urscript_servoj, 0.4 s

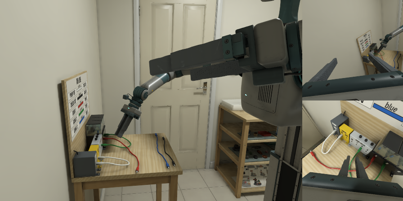R joints 74 66 -98 104 -114 36 18, 655 -366 951, 50 27 -82, 49 -87 1, 22. L joints 28 43 26 136 -90 84 -7, 512 298 1349, 69 -68 -23, -72 -68 -16, 128. Torso joints 830. Base. Camera 613 656 1380, -13 -96 -23, -99 13 0
servoj([1.2972, 1.1533, -1.7109, 1.8187, -1.9864, 0.6347, 0.3213]) # right
rq_move(212) # right
servoj([0.4909, 0.7547, 0.4547, 2.3773, -1.5691, 1.4610, -0.1148]) # left
rq_move(0) # left
set_torso([0.830])
set_base([0.000, 0.000, 0.0000])

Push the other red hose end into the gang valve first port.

servoj([1.3032, 1.0945, -1.7391, 1.8333, -1.5332, 0.6641, -0.4818]) # right
set_base([0.000, 0.000, -0.0004])
